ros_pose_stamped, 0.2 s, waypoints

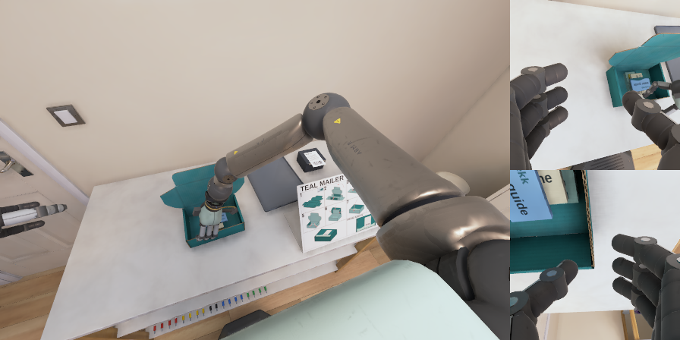R 493 47 929, -1 40 -92, -100 -1 1, 31, tips 0 -25 145, 23 24 146, 0 24 147, -23 24 146. L 502 352 1217, 62 -37 -69, -25 -93 27, 51, tips 0 35 145, 23 -33 147, 0 -33 147, -23 -33 147. Base. Head -20 47. Camera 128 -25 1599, 64 -23 -73, -34 -94 0
right_pose: {position: {x: 0.4929, y: 0.0473, z: 0.9294}, orientation: {x: -0.695, y: 0.689, z: 0.148, w: 0.142}}
right_gripper: {position: 0.0314}
right_thumb: {thumb_x: 0.0000, thumb_y: -0.0253, thumb_z: 0.1452}
right_index: {index_x: 0.0230, index_y: 0.0238, index_z: 0.1465}
right_middle: {middle_x: 0.0000, middle_y: 0.0238, middle_z: 0.1465}
right_ring: {ring_x: -0.0230, ring_y: 0.0237, ring_z: 0.1464}
left_pose: {position: {x: 0.5017, y: 0.3516, z: 1.2174}, orientation: {x: 0.917, y: -0.069, z: 0.350, w: 0.176}}
left_gripper: {position: 0.0506}
left_thumb: {thumb_x: 0.0000, thumb_y: 0.0350, thumb_z: 0.1448}
left_index: {index_x: 0.0230, index_y: -0.0330, index_z: 0.1466}
left_middle: {middle_x: 0.0000, middle_y: -0.0333, middle_z: 0.1466}
left_ring: {ring_x: -0.0230, ring_y: -0.0333, ring_z: 0.1467}
base: {forward: 0.0000, left: 0.0000, turn_left: 0.000}
head: {pan: -0.349, tilt: 0.820}

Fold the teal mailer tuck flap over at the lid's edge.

right_pose: {position: {x: 0.4930, y: 0.0477, z: 0.9197}, orientation: {x: -0.694, y: 0.690, z: 0.148, w: 0.142}}
right_gripper: {position: 0.0315}
right_thumb: {thumb_x: 0.0000, thumb_y: -0.0258, thumb_z: 0.1453}
right_index: {index_x: 0.0230, index_y: 0.0245, index_z: 0.1465}
right_middle: {middle_x: 0.0000, middle_y: 0.0245, middle_z: 0.1466}
right_ring: {ring_x: -0.0230, ring_y: 0.0243, ring_z: 0.1465}
left_pose: {position: {x: 0.5148, y: 0.3555, z: 1.2150}, orientation: {x: 0.922, y: 0.083, z: 0.300, w: 0.233}}
left_gripper: {position: 0.0522}
left_thumb: {thumb_x: 0.0000, thumb_y: 0.0355, thumb_z: 0.1447}
left_index: {index_x: 0.0230, index_y: -0.0340, index_z: 0.1466}
left_middle: {middle_x: 0.0000, middle_y: -0.0341, middle_z: 0.1466}
left_ring: {ring_x: -0.0230, ring_y: -0.0339, ring_z: 0.1467}
base: {forward: 0.0000, left: -0.0002, turn_left: 0.000}
